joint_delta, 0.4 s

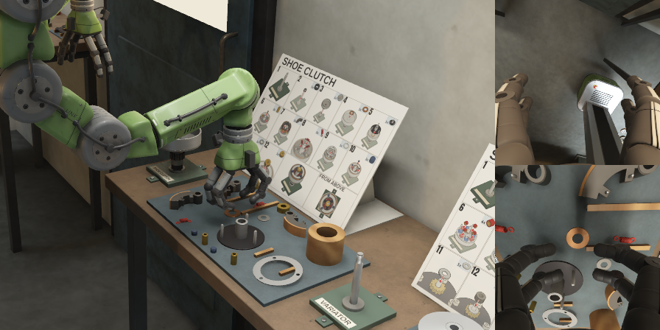R joints -1 -4 39 69 129 131 132, 500 -209 39, 0 -7 -100, 100 0 0, 44, tips 19 -33 135, 18 27 131, -18 27 131, -18 -27 131. L joints 34 -12 79 45 58 -146 135, 441 438 168, 0 0 -100, 34 -94 0, 126, tips 18 74 147, 18 -74 147, -18 -74 147, -18 74 147. Torso joints 801. Base. Camera -272 -1279 762, 54 73 -43, 82 -57 5

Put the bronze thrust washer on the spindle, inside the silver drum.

R497520458501514470522491t500505496i500497499m500497499r500503499 L500500512492508490508500 T494 B500500500
